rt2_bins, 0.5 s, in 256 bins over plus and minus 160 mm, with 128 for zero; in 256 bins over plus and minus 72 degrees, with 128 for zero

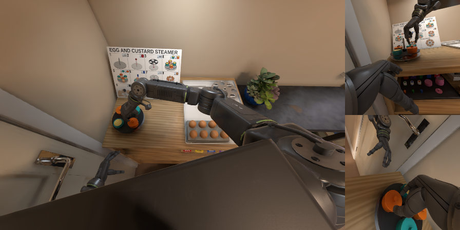R 450 118 92, 0 2 -100, -23 97 2, 18, tips 13 17 104, 13 59 106, 5 36 62, -8 34 55, -18 33 50. L 265 218 8, 27 -57 -77, -96 -9 -27, 81, tips 13 10 103, 18 -89 104, 3 -90 105, -11 -90 102, -24 -88 86. Base. Head -15 60. Camera 117 -14 631, 48 -13 -87, -26 -97 0

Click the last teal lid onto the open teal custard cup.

0 114 35 127 127 128 107 203 128 128 128 128 128 128 128 128 128 128 128 128 128 128 128 128 128 128 128 128 128 0 128 128 128 128 128 128 128 128 128 128 128 128 128 128 128 128 128 128 128 128
